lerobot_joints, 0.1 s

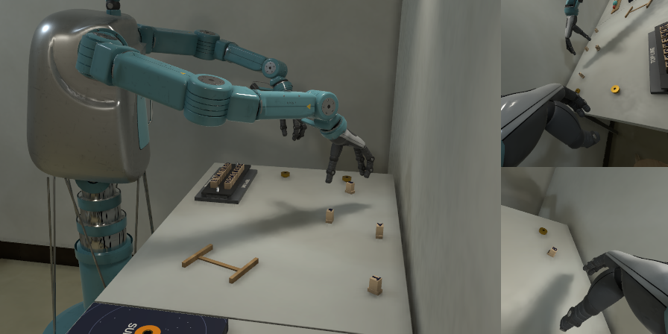R joints 82 40 -80 66 74 -47 8, 671 -269 102, 0 1 -100, 94 34 0, 95, tips 15 -8 124, 24 102 125, 6 102 125. L joints 91 35 -97 76 103 -42 -28, 598 136 102, 0 0 -100, -50 86 0, 41, tips 15 -19 125, 24 -75 125, 7 -75 125. Torso joints 267. Base. Camera 284 -1528 564, 10 94 -32, 99 -11 0
{"right_j1.pos": 81.6, "right_j2.pos": 39.9, "right_j3.pos": -79.6, "right_j4.pos": 65.8, "right_j5.pos": 73.9, "right_j6.pos": -46.8, "right_j7.pos": 7.7, "right_grip.pos": 99, "right_thumb_x.pos": 15.0, "right_thumb_y.pos": -8.1, "right_thumb_z.pos": 124.2, "right_index_x.pos": 23.7, "right_index_y.pos": 101.9, "right_index_z.pos": 125.3, "right_middle_x.pos": 6.5, "right_middle_y.pos": 102.0, "right_middle_z.pos": 125.3, "left_j1.pos": 90.8, "left_j2.pos": 35.4, "left_j3.pos": -97.3, "left_j4.pos": 75.6, "left_j5.pos": 103.3, "left_j6.pos": -42.1, "left_j7.pos": -27.8, "left_grip.pos": 42, "left_thumb_x.pos": 15.2, "left_thumb_y.pos": -19.1, "left_thumb_z.pos": 124.5, "left_index_x.pos": 23.8, "left_index_y.pos": -74.8, "left_index_z.pos": 125.4, "left_middle_x.pos": 6.6, "left_middle_y.pos": -74.7, "left_middle_z.pos": 125.3, "t1.pos": 266.8, "forward.pos": 0.0, "left.pos": 0.0, "turn_left.pos": 0.0}

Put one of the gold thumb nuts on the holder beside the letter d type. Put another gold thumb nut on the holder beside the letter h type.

{"right_j1.pos": 81.6, "right_j2.pos": 40.0, "right_j3.pos": -79.6, "right_j4.pos": 66.0, "right_j5.pos": 73.8, "right_j6.pos": -46.8, "right_j7.pos": 7.7, "right_grip.pos": 99, "right_thumb_x.pos": 15.1, "right_thumb_y.pos": -8.2, "right_thumb_z.pos": 124.6, "right_index_x.pos": 23.4, "right_index_y.pos": 101.9, "right_index_z.pos": 125.4, "right_middle_x.pos": 6.4, "right_middle_y.pos": 101.6, "right_middle_z.pos": 125.2, "left_j1.pos": 90.9, "left_j2.pos": 35.4, "left_j3.pos": -97.3, "left_j4.pos": 75.8, "left_j5.pos": 103.3, "left_j6.pos": -42.1, "left_j7.pos": -27.7, "left_grip.pos": 43, "left_thumb_x.pos": 15.4, "left_thumb_y.pos": -18.7, "left_thumb_z.pos": 124.6, "left_index_x.pos": 23.0, "left_index_y.pos": -74.7, "left_index_z.pos": 125.3, "left_middle_x.pos": 6.6, "left_middle_y.pos": -75.4, "left_middle_z.pos": 125.5, "t1.pos": 266.8, "forward.pos": 18.7, "left.pos": 52.1, "turn_left.pos": 2.8}
